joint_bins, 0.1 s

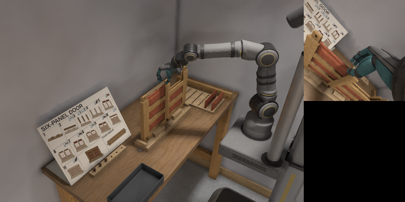R joints -46 4 -19 94 -22 45 37, 503 191 335, 10 3 -99, 99 3 10, 22, tips 12 22 104, 18 57 106, 3 57 105. Torso joints 589. Base. Camera -109 1132 979, 49 -67 -56, -81 -59 0

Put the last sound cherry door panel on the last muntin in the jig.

132 117 123 139 132 126 117 72 128 128 128 128 128 128 128 128 128 128 128 128 128
